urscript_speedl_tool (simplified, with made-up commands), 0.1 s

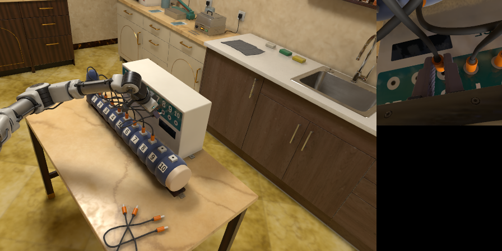R -55 682 976, 40 84 37, -66 -1 75, 14. Base. Camera 1687, 8 59 80, 99 -13 0

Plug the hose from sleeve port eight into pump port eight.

speedl(in_tool([-0.029, 0.005, 0.020, 0.00, 0.00, 0.00]), a=5)
rq_move(255)
set_base([0.000, 0.000, 0.00])
